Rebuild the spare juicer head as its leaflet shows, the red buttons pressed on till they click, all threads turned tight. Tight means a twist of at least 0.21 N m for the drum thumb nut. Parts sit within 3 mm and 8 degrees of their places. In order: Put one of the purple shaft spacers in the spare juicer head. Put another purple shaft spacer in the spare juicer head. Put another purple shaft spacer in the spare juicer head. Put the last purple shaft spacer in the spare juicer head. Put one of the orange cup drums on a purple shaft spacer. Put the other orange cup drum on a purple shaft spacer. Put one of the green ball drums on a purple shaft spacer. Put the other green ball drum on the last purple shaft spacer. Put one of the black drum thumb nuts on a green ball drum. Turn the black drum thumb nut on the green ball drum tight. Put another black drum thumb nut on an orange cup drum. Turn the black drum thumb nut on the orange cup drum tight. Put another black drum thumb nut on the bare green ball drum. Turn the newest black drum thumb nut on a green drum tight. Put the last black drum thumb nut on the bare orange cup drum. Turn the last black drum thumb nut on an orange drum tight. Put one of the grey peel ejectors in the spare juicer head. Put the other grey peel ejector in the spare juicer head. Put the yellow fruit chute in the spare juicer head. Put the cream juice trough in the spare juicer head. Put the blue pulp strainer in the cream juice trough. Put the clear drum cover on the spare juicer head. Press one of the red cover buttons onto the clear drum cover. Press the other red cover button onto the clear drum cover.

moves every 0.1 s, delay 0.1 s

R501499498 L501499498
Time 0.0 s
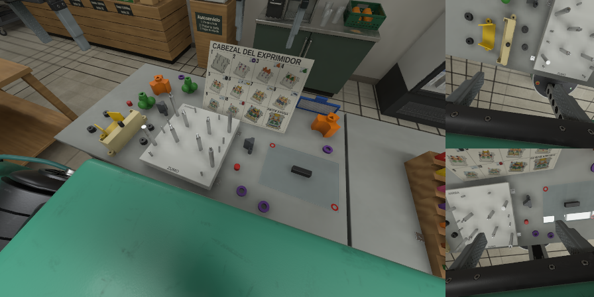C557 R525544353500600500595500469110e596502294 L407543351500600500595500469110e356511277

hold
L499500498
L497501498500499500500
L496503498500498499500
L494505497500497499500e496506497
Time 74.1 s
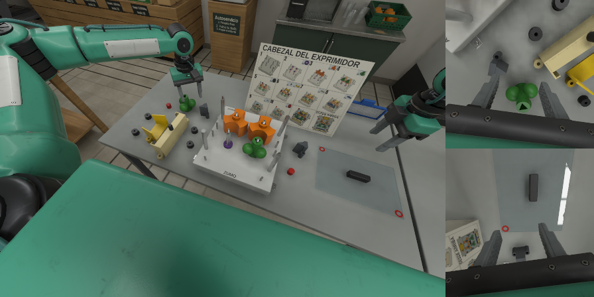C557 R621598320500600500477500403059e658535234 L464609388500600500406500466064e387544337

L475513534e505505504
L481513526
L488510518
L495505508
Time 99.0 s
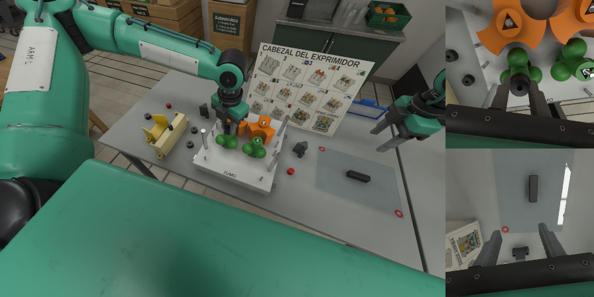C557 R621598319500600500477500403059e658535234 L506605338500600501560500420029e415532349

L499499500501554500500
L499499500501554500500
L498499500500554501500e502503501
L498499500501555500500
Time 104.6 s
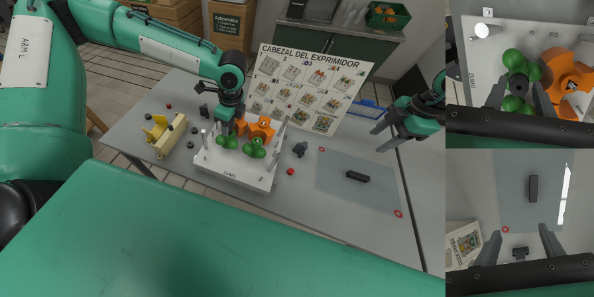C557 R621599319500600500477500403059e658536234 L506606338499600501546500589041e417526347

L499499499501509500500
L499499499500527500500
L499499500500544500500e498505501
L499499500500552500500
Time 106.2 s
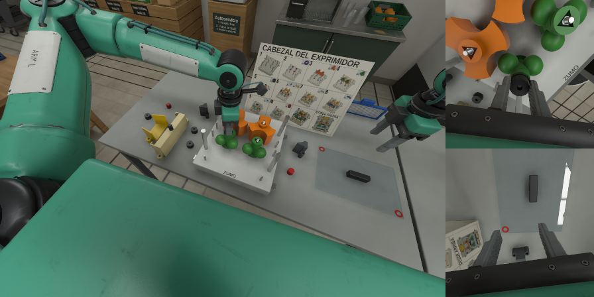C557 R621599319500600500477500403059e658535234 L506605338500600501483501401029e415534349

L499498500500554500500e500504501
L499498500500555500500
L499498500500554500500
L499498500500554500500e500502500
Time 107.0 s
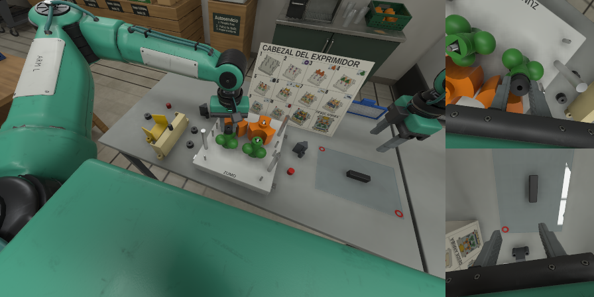C557 R621598319500600500477500403059e658535234 L506605338500600501403500523029e414538349

L499498501501554500500e501501500
L499498500501554500500
L499498500501554500500
L499498500501554500500e500503501
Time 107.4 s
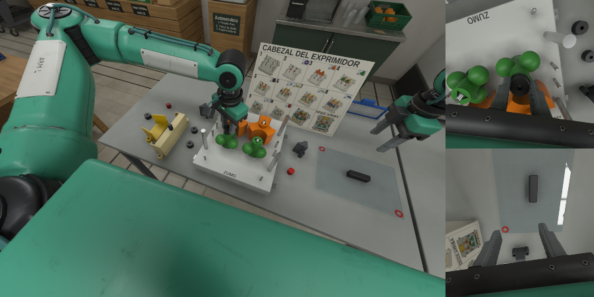C557 R621598319500600500477500403059e658535234 L506605338500600501450499586029e414540350

L499498500501550500500
L499498500501532500500
hold
L499498500501502500500
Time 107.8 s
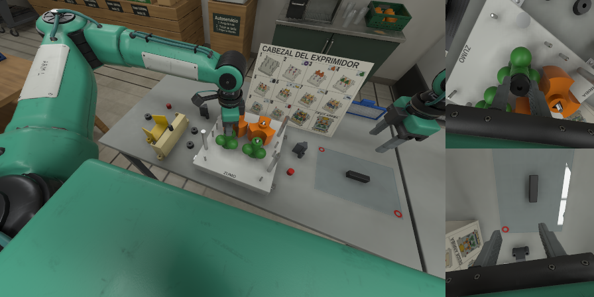C557 R621599319500600500477500403059e658536234 L506606338500600501496499600029e414541350

hold
hold
L499498500501497500512
L499498500501490500500
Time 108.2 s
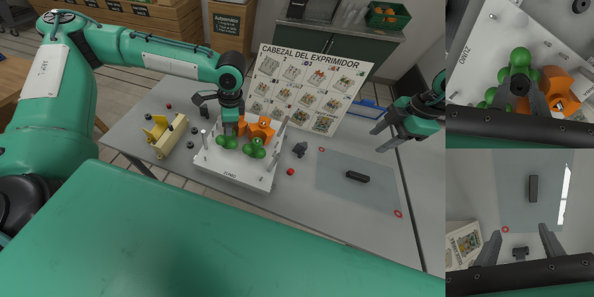C557 R621599319500600500477500403059e658536234 L506606338500600501495499600030e414541350

L499498500501473500500e501496500
L499499499500456500500
L499499499500449500500e501497500
L499500499500448500500
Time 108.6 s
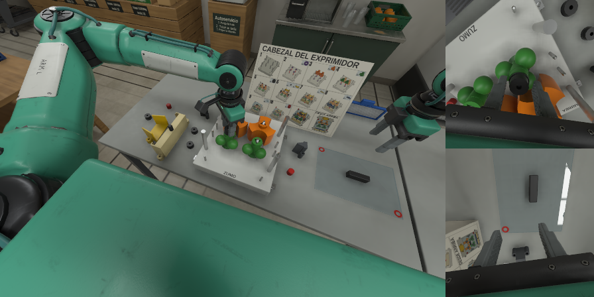C557 R621599319500600500477500403059e658536234 L506606338500600501442499582041e414540350

L500499499500447500500e502495500
L500499499500446500500
L499499499501447500500
L498500499501448500500e500498500
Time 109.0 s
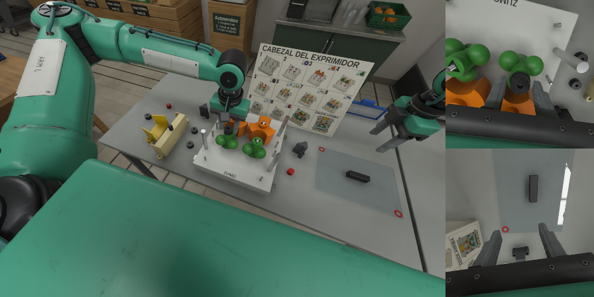C557 R621599319500600500477500403059e658536234 L506605338500600501401499516041e415538350

L498499500500447499500
L499499499500447499500e501495499
L499499499500447500500
L500499499500448500500
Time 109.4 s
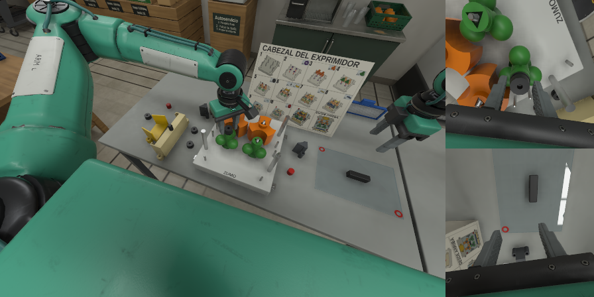C557 R621599319500600500477500403059e658535234 L506605338500600501420501440041e415536349

L499500499500447500500e502496500
L499500499500447500500
L499499499500447500500e501496500
L499499500500448499500
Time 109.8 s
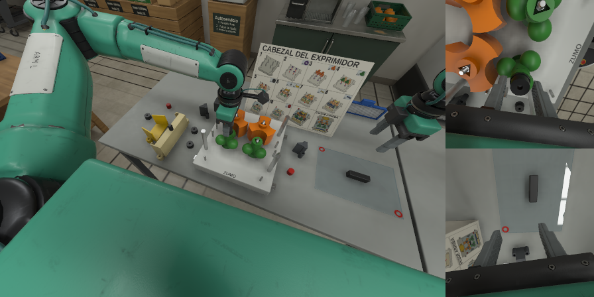C557 R621599319500600500477500403059e658536234 L506605338499600501487501401041e415534349

L499499500501447499500e501495499
L499499499500447500500
L499499499500447500500e502496500
L499499499500447500500
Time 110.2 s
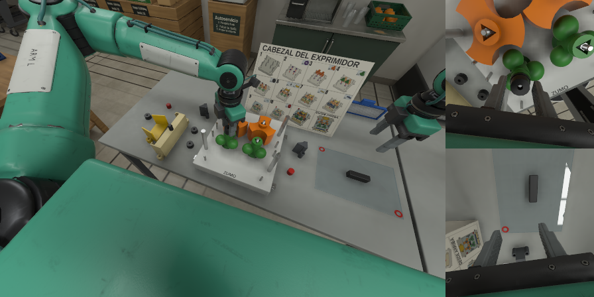C557 R621599319500600500477500403059e658536234 L506605338500600501562501421041e416532349

L499499499500447499500e500495499
L499499499500447499500
L499499499500447500500e502494499
L499500499500447500500
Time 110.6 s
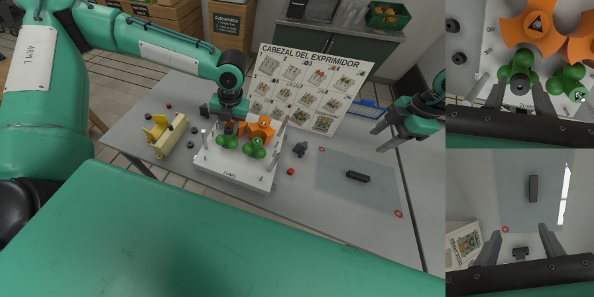C557 R621599319500600500477500403059e658535234 L506605338500600501599500490041e416530348

L499499500500448500500e502494499
L499499500500451499500
L499499499501469499500
hold
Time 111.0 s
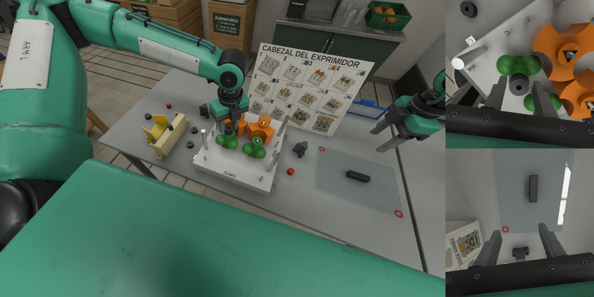C557 R621599319500600500477500403059e658535234 L506605338500600501585499553041e416528348

L499499499500499500500
hold
L499500500500501500460
L499500499500503500500
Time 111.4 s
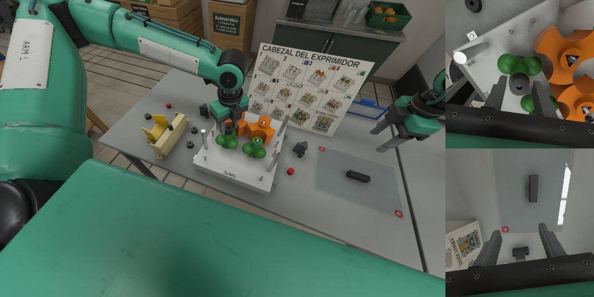C557 R621599319500600500477500403059e658535234 L506605338500600501585500553041e416528348

L499499499500509500500
L500499499500526500500
L499499499500543500500e500504501
L499499499500552500500
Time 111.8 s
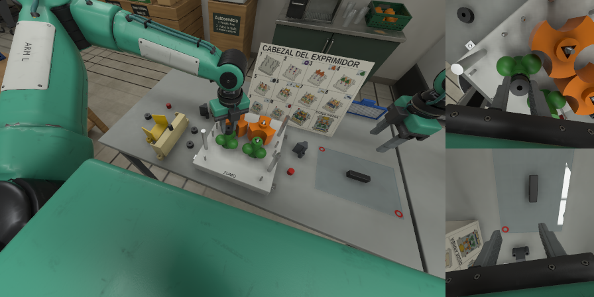C557 R621599319500600500477500403059e658535234 L506605338500600501598500519029e416529348

L499499499500553500500
L499499499500553500500e500505501
L499499499500552500500
L499499499500553501500
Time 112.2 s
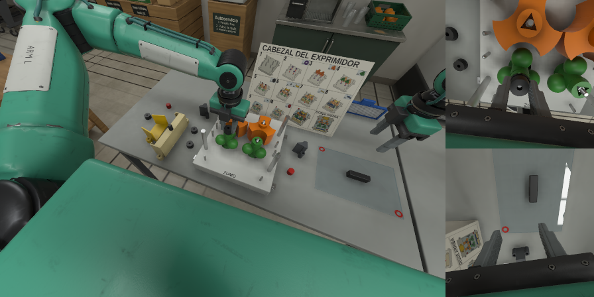C557 R621599319500600500477500403059e658535234 L506605338500600501582501443029e415531348

L498499499500553501500e501506502
L498499499500553501500
L498499500500553501500e500503501
L498499500500553500500
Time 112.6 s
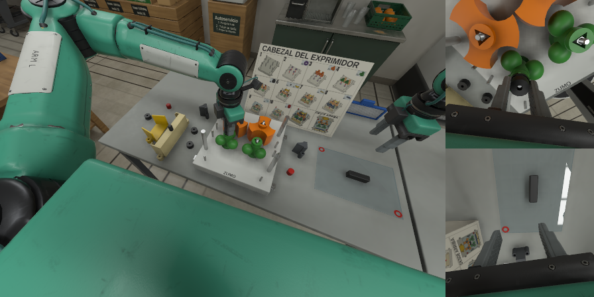C557 R621599319500600500477500403059e658536234 L506606338500600501516501401029e415534349

L498499500500553500500
L498498500500553500500e501502500
L498498500500553500500
L498498501501553500500
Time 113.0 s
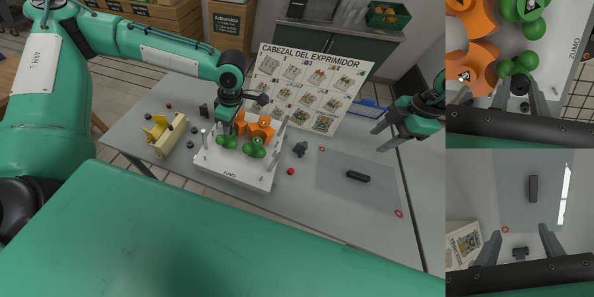C557 R621598319500600500477500403059e658535234 L506605338500600501441501420029e415535349

L498498501501553500500e500505501
L498498501501553500500
L499498501501552500500e500503501
L499498501501552500500
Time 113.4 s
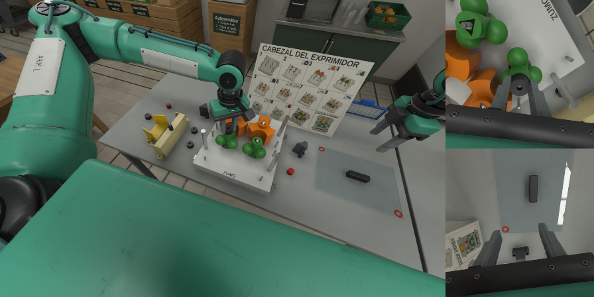C557 R621599319500600500477500403059e658536234 L506606338500600501401500486029e414538350

L499498501501553500500e502501500
L499498501501553500500
L499498501501553500500
L499498501501552500500e501501500
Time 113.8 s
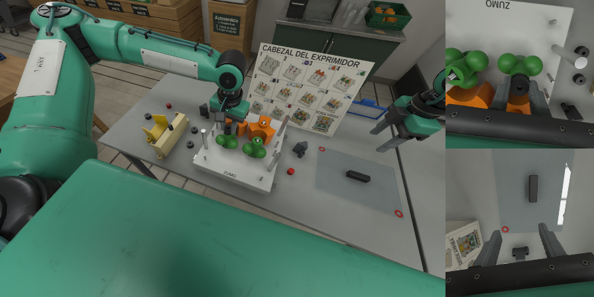C557 R621599319500600500477500403059e658535234 L506605338500600501421500562029e414539350

L500498501501553500500
L500498501501553500500
L500498501500549500500
L500498501501531500500e501501501
